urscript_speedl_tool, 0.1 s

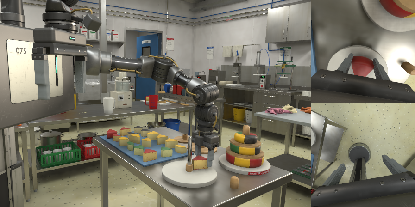R -192 57 523, 0 100 0, -29 0 -96, 110. L 209 396 995, 0 100 0, 56 0 -83, 57. Base. Camera 439, 0 15 99, 100 -2 0

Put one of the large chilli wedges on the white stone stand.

speedl(in_tool([0.000, 0.000, 0.000, 0.00, 0.00, 0.00]), a=5) # right
rq_move(0) # right
speedl(in_tool([0.001, 0.001, 0.005, 0.00, 0.00, 0.00]), a=5) # left
rq_move(128) # left
set_base([0.000, 0.000, 0.00])
